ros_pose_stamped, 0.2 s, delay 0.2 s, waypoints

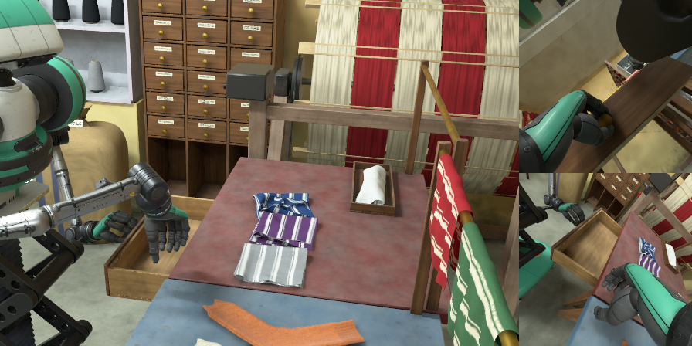R 462 -96 877, 0 -8 -100, 1 100 -8, 40, tips 15 19 125, 21 74 125, 4 74 125, -12 75 122, -28 77 109. L 263 216 713, 96 -14 -24, -20 25 -95, 7, tips 16 -36 124, 21 -60 125, 4 -55 124, -13 -53 121, -28 -55 110. Base. Camera 845 -1105 1513, -15 91 -39, 98 18 3
right_pose: {position: {x: 0.4619, y: -0.0956, z: 0.8774}, orientation: {x: 0.003, y: 0.999, z: -0.042, w: 0.001}}
right_gripper: {position: 0.0400}
right_thumb: {thumb_x: 0.0151, thumb_y: 0.0194, thumb_z: 0.1246}
right_index: {index_x: 0.0209, index_y: 0.0745, index_z: 0.1254}
right_middle: {middle_x: 0.0039, middle_y: 0.0743, middle_z: 0.1254}
right_ring: {ring_x: -0.0124, ring_y: 0.0751, ring_z: 0.1218}
right_little: {little_x: -0.0276, little_y: 0.0769, little_z: 0.1095}
left_pose: {position: {x: 0.2626, y: 0.2158, z: 0.7132}, orientation: {x: -0.447, y: 0.647, z: -0.422, w: 0.452}}
left_gripper: {position: 0.0066}
left_thumb: {thumb_x: 0.0157, thumb_y: -0.0357, thumb_z: 0.1240}
left_index: {index_x: 0.0214, index_y: -0.0596, index_z: 0.1254}
left_middle: {middle_x: 0.0041, middle_y: -0.0549, middle_z: 0.1238}
left_ring: {ring_x: -0.0126, ring_y: -0.0533, ring_z: 0.1214}
left_little: {little_x: -0.0278, little_y: -0.0554, little_z: 0.1096}
base: {forward: 0.0000, left: 0.0000, turn_left: 0.000}

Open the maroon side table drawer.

right_pose: {position: {x: 0.4613, y: -0.0954, z: 0.8776}, orientation: {x: 0.008, y: 0.999, z: -0.038, w: 0.003}}
right_gripper: {position: 0.0397}
right_thumb: {thumb_x: 0.0152, thumb_y: 0.0201, thumb_z: 0.1246}
right_index: {index_x: 0.0208, index_y: 0.0741, index_z: 0.1253}
right_middle: {middle_x: 0.0039, middle_y: 0.0735, middle_z: 0.1254}
right_ring: {ring_x: -0.0124, ring_y: 0.0739, ring_z: 0.1217}
right_little: {little_x: -0.0275, little_y: 0.0764, little_z: 0.1095}
left_pose: {position: {x: 0.2489, y: 0.2162, z: 0.7139}, orientation: {x: -0.446, y: 0.647, z: -0.424, w: 0.451}}
left_gripper: {position: 0.0000}
left_thumb: {thumb_x: 0.0171, thumb_y: -0.0513, thumb_z: 0.1185}
left_index: {index_x: 0.0207, index_y: -0.0477, index_z: 0.1214}
left_middle: {middle_x: 0.0038, middle_y: -0.0540, middle_z: 0.1230}
left_ring: {ring_x: -0.0126, ring_y: -0.0535, ring_z: 0.1215}
left_little: {little_x: -0.0278, little_y: -0.0553, little_z: 0.1096}
base: {forward: -0.0001, left: -0.0002, turn_left: 0.000}
